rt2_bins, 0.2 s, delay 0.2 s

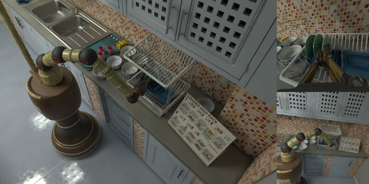R 572 -547 140, 89 31 -33, 30 -95 -9, 4. Base. Camera -260 -1282 1424, 43 44 -79, 71 -70 0

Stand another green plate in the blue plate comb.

0 128 128 128 128 128 128 226 128 128 128
